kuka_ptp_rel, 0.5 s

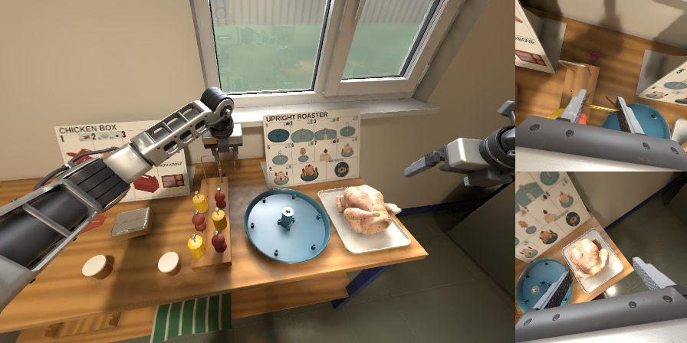R joints 45 73 -32 117 -115 86 42, 465 -371 282, 49 -7 -87, -14 -99 0, 110. L joints 67 23 -56 75 -134 96 54, 597 167 202, 31 9 -95, 26 -97 -1, 53. Torso joints 476. Base. Head 6 41. Camera 124 9 557, 75 8 -66, 11 -99 0

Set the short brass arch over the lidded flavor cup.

R: PTP_REL {A1 -0.01, A2 -0.02, A3 -0.02, A4 -0.07, A5 -0.01, A6 -0.03, A7 -0.05}
L: PTP_REL {A1 2.11, A2 -14.89, A3 -4.79, A4 -7.89, A5 -4.06, A6 0.07, A7 8.80}
L: GRIP(43.2)
